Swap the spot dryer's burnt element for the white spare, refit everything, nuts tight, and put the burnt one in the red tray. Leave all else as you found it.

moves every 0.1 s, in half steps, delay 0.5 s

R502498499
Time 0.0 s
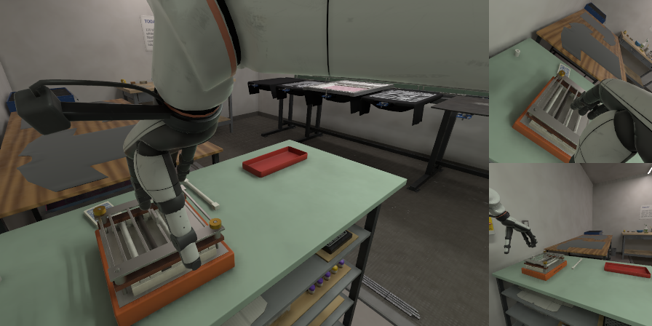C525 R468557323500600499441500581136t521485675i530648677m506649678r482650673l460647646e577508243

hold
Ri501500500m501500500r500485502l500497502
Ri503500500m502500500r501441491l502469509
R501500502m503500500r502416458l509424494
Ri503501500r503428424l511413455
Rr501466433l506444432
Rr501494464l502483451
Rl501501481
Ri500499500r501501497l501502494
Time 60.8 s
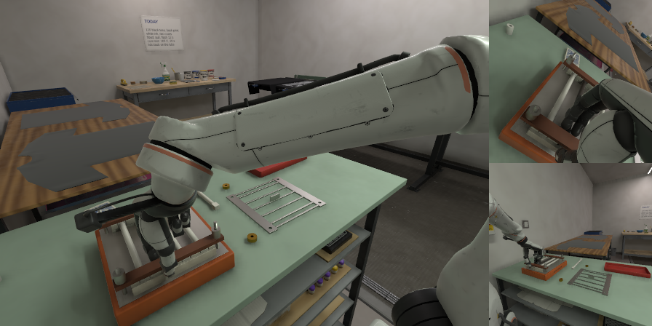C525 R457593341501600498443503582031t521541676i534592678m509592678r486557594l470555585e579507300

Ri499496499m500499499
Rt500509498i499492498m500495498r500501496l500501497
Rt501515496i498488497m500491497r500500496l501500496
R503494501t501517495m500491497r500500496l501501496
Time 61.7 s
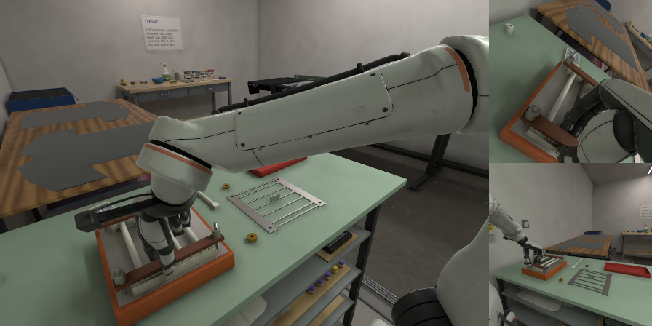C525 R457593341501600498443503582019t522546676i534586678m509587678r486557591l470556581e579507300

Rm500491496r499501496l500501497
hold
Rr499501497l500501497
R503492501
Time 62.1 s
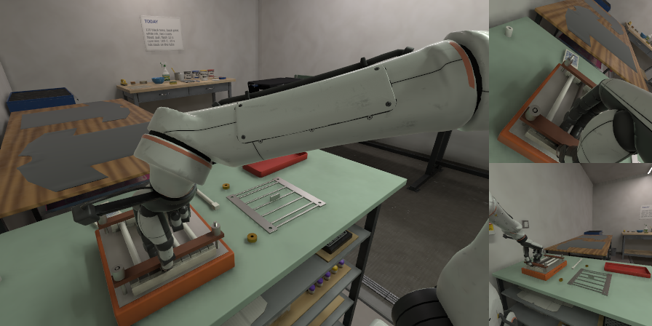C525 R457589341501600498443503582019t521546677i534586679m508586678r486557586l470557577e580507300

R503482501502500499500t502517494r500502498
R503474501
R502468499
R502464499r500502499
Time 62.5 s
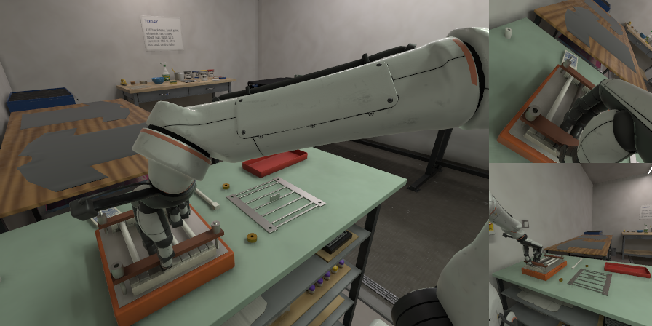C525 R457589341501600498443503582019t521546677i534586679m509586678r486558582l470558574e580507300

R503464501
R503472501
hold
R500496500
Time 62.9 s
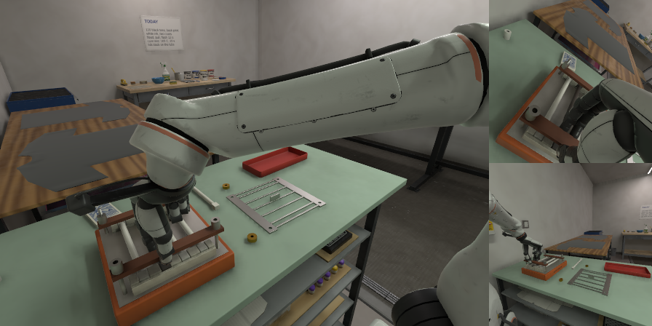C525 R457586341502600499443502582019t521546676i534586679m509586678r486560580l469559572e580507300

hold
hold
R512480508
R522464516
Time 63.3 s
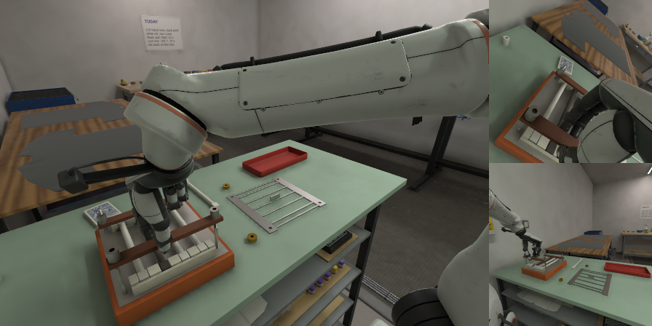C525 R457579341502600498443502582019t521546676i534585678m509586678r486561579l469559572e581507300

R548466536
R572482556
R586492567
R586496567502500499500
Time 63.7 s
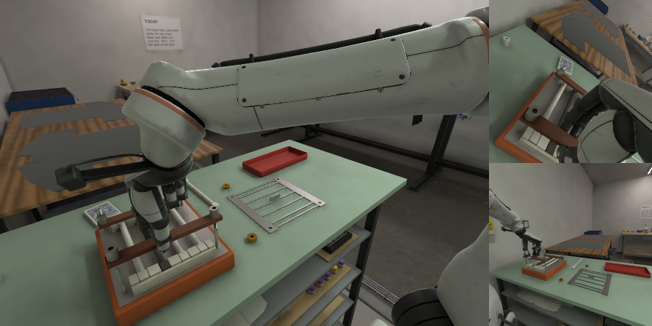C525 R457578341502600498443502582019t521545676i534585678m509586678r486561579l469559572e581507300

R587498569
R587500569
R583500575
R578500580504502498500
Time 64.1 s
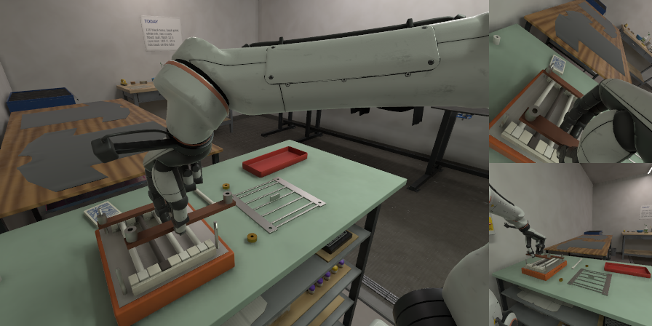C525 R468573350501600498443502582019t521546676i534585678m509586678r486561579l469559572e590509295

R576500580
R579500577
R583500571
R587500565
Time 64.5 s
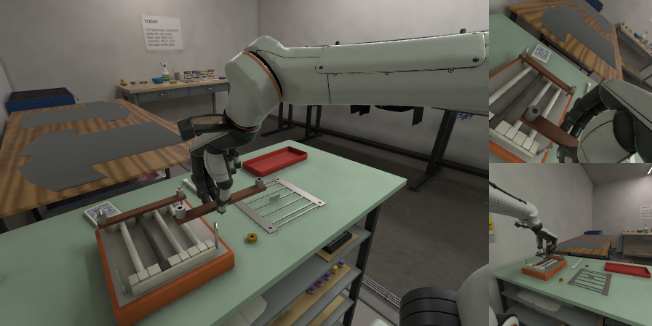C525 R486573365501600498442502582019t521545676i534585678m509586678r486561579l469559572e595512284

R590506557504502498500
R589516551
R578532545
R564548542
